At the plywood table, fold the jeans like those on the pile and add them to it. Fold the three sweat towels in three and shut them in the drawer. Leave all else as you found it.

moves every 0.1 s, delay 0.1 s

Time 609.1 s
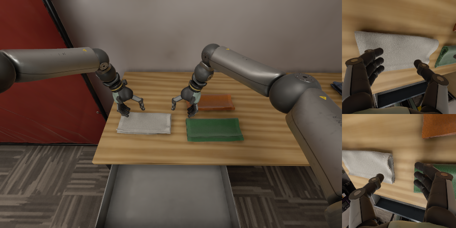C548 R517645380467594500594533500069t500455645i523543646m500543647r477543646e578565318 L456645380532595500595468499069t500544645i523457647m500457647r477457647e410544312 E500549

R490502495 L491502496
R484504492e490497503 L485504494
R480504491 L481505493
R478504490 L479505493
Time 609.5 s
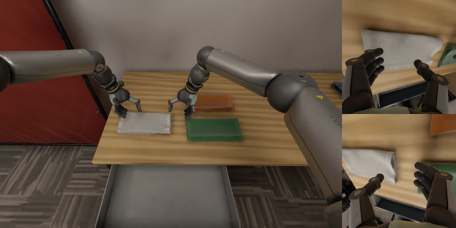C548 R511647378467594499595533500069t500455645i523543646m500543647r477543646e577564318 L451647378532595500595468499069t500544645i523457647m500457647r477457647e407545311 E500549

R478505490 L479505493
R479506491 L481506493
R480508491501500500500 L482508494500499500500e491512496
R484512493 L486512495e494516498
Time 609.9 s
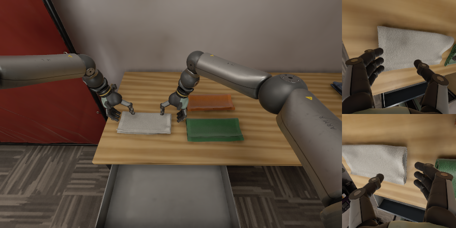C548 R502650375467595500595533500069t500455645i523543646m500543647r477543646e572566319 L443650376532595500595468499069t500544645i523457647m500457647r477457647e402545308 E500549

R488516494 L490517495
R493517497 L497517497
R498517498500500500500 L501516498
R500512499 L503511500500500500500
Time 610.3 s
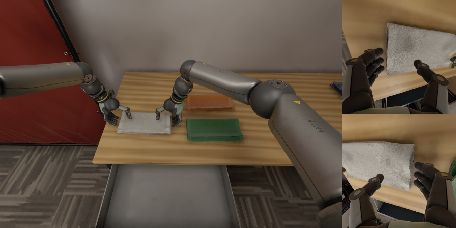C548 R497657373468595500595532500069t500455645i523543646m500543647r477543646e568570319 L439657375533595500595467500069t500544645i523457647m500457647r477457647e400551307 E500549

R500508499 L502508499
R501504498 L501504499
hold
hold
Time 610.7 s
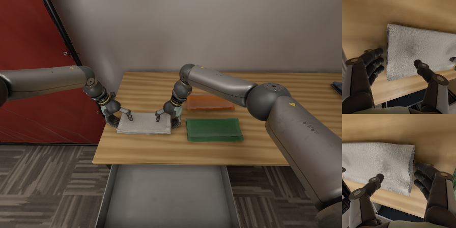C548 R496661373468595500595532500069t500455645i523543646m500543647r477543646e566572318 L439661375533595500595467500069t500544645i523457647m500457647r477457647e401554308 E500549

hold
R501499499
hold
hold
L502498499
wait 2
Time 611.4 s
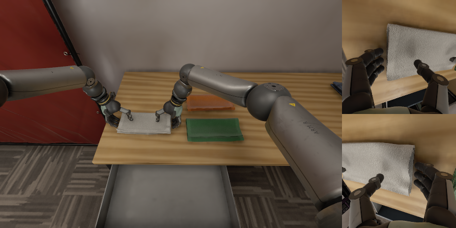C548 R496660373468595500595532500069t500455645i523543646m500543647r477543646e566572318 L439661375533595500595467500069t500544645i523457647m500457647r477457647e401554308 E500549

hold
R501500498 L501500498
R500501498 L501501498
R500502499 L502502499
R500502499 L502502499
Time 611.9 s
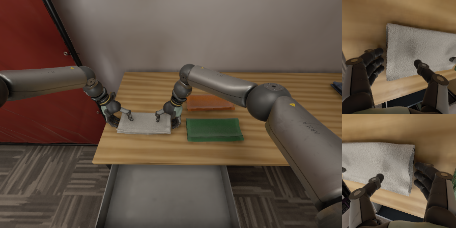C548 R496661373468595500595532500069t500455645i523543646m500543647r477543646e566572318 L440661375533595500595467500069t500544645i523457647m500457647r477457647e401554308 E500549

R500503498 L502502499
R499504498 L502503499
hold
hold
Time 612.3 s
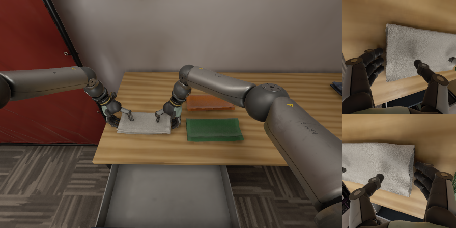C548 R496662374468595501595532500069t500455645i523543646m500543646r477543646e565572319 L440661376532595500595468500070t500544645i523457647m500457647r477457647e402555309 E500549

Rt500502500i500498500m500498500r500498500 Lt500498500i500502500m500502500r500502500
R499503499t500505500i500495500m500495500r500495500 L502502499t500495500i500505500m500505500r500505500
R498503499 L504502498
R497502498t500505500i500495500m500495500r500495500 Lt500495500i500505500m500505500r500505500
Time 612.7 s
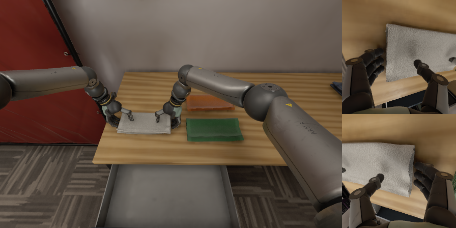C548 R496662374469595500595531500067t500457645i523541646m500541646r477541646e564572319 L440661376532595500595468500067t500543645i523458647m500458646r477458646e402555309 E500549

R497501498t500505501i500495501m500495501r500495501 L503501498t500495500i500505500m500505500r500505500
R497501498t500505500i500495500m500495500r500495500 L504500499t500495500i500505500m500505500r500505500
R498500498t500505500i500495500m500495500r500495500 L504500499t500495500i500505500m500505500r500505500
R498500498t500505500i500495500m500495500r500495500 L503499499t500495500i500505500m500505500r500505500
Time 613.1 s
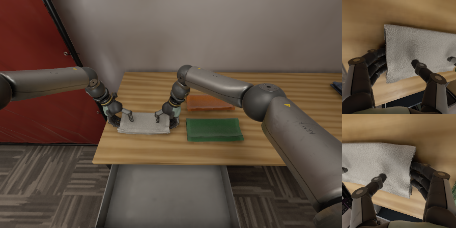C548 R495662373468595500595532500055t500462645i523535646m500535646r477535646e564572318 L441662375532595500595468500056t500538645i523464647m500464646r477464646e402555309 E500549

R497500498t500505500i500495500m500495500r500495500 L503499498t500495500i500505500m500505500r500505500
R498499498t500505500i500496500m500496500r500496500 L503499498t500495500i500505500m500505500r500505500
R498499499t500505500i500496500m500496500r500496500 L503499499t500495500i500505500m500505500r500505500
R498499499t500505500i500496500m500496500r500496500 L504498499t500495500i500505500m500505500r500505500
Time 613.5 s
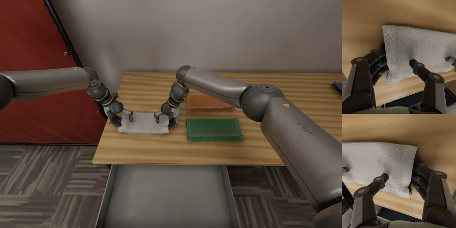C548 R494662373468595500595532500045t500467645i523530646m500530646r477530646e563573318 L442662375532595500595468500045t500532645i523470647m500469646r477469646e402555309 E500549

Rt500505500i500496500m500496500r500496500 Lt500495500i500505500m500505500r500505500
Rt500505500i500496500m500496500r500496500 L502498499t500495500i500505500m500505500r500505500
Rt500505500i500496501m500496501r500496501 L502499499t500495500i500505500m500505500r500505500
R500499499t500505500i500496500m500496500r500496500 L502501499t500495500i500505500m500505500r500505500
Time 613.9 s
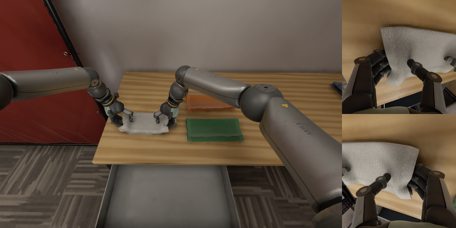C548 R493662373468595500595532500035t500473645i523526646m500526646r477526646e562573318 L443662375533595500595467500034t500527645i523475647m500475646r477475646e403555309 E500549

R500501499t500505500i500495500m500495500r500495500 L502502499t500495500i500505500m500505500r500505500
R500502498t500505500i500495500m500495500r500495500 L502502499t500495500i500505500m500505500r500505500
R500502498t500505500i500495500m500495500r500495500 L502502498t500495500i500505500m500505500r500505500
Rt500505500i500495500m500495500r500495500 Lt500495500i500505500m500505500r500505500
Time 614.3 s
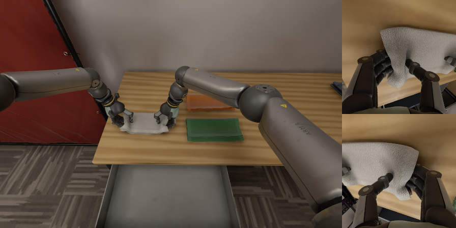C548 R492663373468595500595532500025t500478645i523521647m500521647r477521647e562573318 L444663375533595500595467500024t500522645i523481647m500481646r477481646e403556309 E500549

Rt500505500i500495500m500495500r500495500 Lt500495500i500505500m500505500r500505500
Rt500506500i500495500m500495500r500495500 Lt500494500i500505500m500505500r500505500
Rt500506500i500495500m500495500r500495500 Lt500494500i500505500m500505500r500505500
Rt500507500i500495500m500494500r500494500 Lt500498499i500506500m500506500r500505500
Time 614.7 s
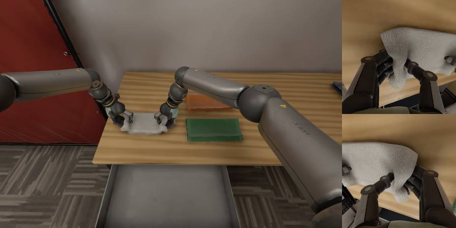C548 R492663373468595500595532500017t500481646i523516647m500516647r477516647e561573318 L444663375533595500595467500017t500519646i523486647m500485647r477486647e403556309 E500549

Rt500502499i500494500m500493499r500494500 L500500499i500506500m500507499r500505500
Ri500494500m500493499r500494500 Li500506500m500508499r500506500
Ri500493499m500492498r500493499 Li500507500m500508499r500506500
Ri500493499m500492499r500493499 Lt500497499i500507499m500508499r500506499
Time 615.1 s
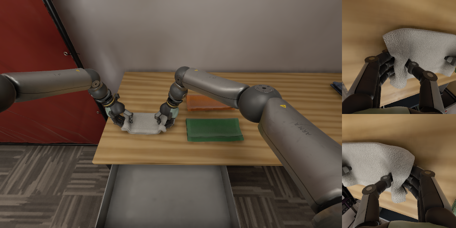C548 R492663373468595500595532500014t500482646i523511647m500513648r477511647e561573318 L444663375533595500595467500015t500520646i523491647m500488648r477491647e403556310 E500549

Ri500493499m500492499r500493499 Li500507499m500508499r500507499
Ri500494499m500492499r500493499 Lt500497499i500503499m500504499r500504500
Rt500503499i500493499m500491498r500493499 Lt500488496i500506497m500507497r500505498
Rt500504499i500498499m500495498r500498499 Lt500480492i500509495m500511494r500508495
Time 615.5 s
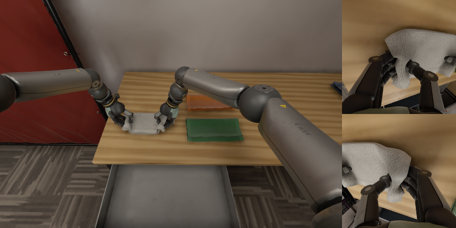C548 R492663373468595500595532500012t500480646i523506647m500510648r477505647e561573318 L444663375533595500595467500013t500522646i523496648m500491648r477496647e403556309 E500549

R501498498t500513495i500495497m500492496r500495497 L501497499t500474489i500512494m500514493r500511494
R501495498t500521491i500491495m500488494r500491495 L501495498
R501493498t500526488i500488494m500485493r500488494 L501493498t500478490
R501490497t500524489 L501490498r500506497
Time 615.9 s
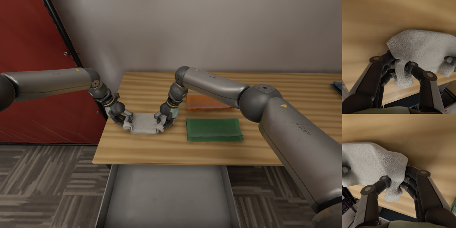C548 R492663373467595500595533500009t500481645i523503646m500508648r477503646e562573318 L444663375533595500595467500009t500518645i523501645m500491647r477500645e403555309 E500549

R501487497i500491496 L500486497
R501484496 L500483496
R501482495 L501481496499500501500
R501480495 L501479496
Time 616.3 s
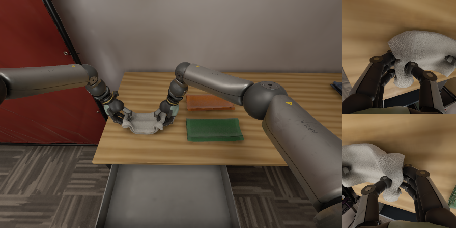C548 R492658372468595500595532500008t500482645i523501645m500508648r477502646e564570318 L444657374533595500595467500009t500518645i523501645m500491647r477501645e401552308 E500549

R502479496 L501480496
R502481496 L500481496
R501484496 L500484497
R501487497 L501487497
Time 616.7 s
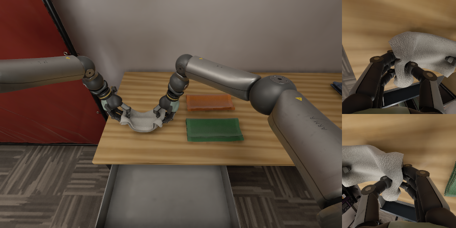C548 R492649371467595500595533500008t500482645i523501645m500508648r477502646e567566319 L444649373532595500595468500009t500518645i523501645m500491648r477501645e399547307 E500549

R501493498 L501493498
hold
hold
hold
